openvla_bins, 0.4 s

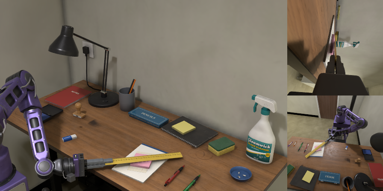R -131 258 1453, 97 -6 22, 4 -90 -44, 2. Camera 912, -2 -89 -45

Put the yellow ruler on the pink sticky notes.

126 128 128 128 128 128 57
